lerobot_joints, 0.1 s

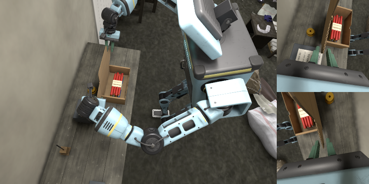R joints 124 43 -111 95 -73 64 -34, 535 -199 182, 5 26 -96, 99 -17 1, 23. L joints 85 27 -53 69 90 -89 -65, 586 132 160, -9 -55 -83, -99 17 0, 24. Torso joints 457. Base. Camera 472 516 1022, -11 -44 -89, -99 4 10
{"right_j1.pos": 123.8, "right_j2.pos": 43.3, "right_j3.pos": -111.4, "right_j4.pos": 94.9, "right_j5.pos": -72.7, "right_j6.pos": 64.2, "right_j7.pos": -34.3, "right_grip.pos": 21, "left_j1.pos": 84.7, "left_j2.pos": 26.6, "left_j3.pos": -52.6, "left_j4.pos": 68.7, "left_j5.pos": 90.4, "left_j6.pos": -89.4, "left_j7.pos": -65.2, "left_grip.pos": 22, "t1.pos": 457.1, "forward.pos": 0.0, "left.pos": 0.0, "turn_left.pos": 0.0}

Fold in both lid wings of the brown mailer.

{"right_j1.pos": 123.8, "right_j2.pos": 43.3, "right_j3.pos": -111.4, "right_j4.pos": 94.8, "right_j5.pos": -72.7, "right_j6.pos": 64.2, "right_j7.pos": -34.3, "right_grip.pos": 18, "left_j1.pos": 84.7, "left_j2.pos": 26.6, "left_j3.pos": -52.6, "left_j4.pos": 68.7, "left_j5.pos": 90.4, "left_j6.pos": -89.4, "left_j7.pos": -65.2, "left_grip.pos": 19, "t1.pos": 457.1, "forward.pos": 0.0, "left.pos": 0.0, "turn_left.pos": 0.0}
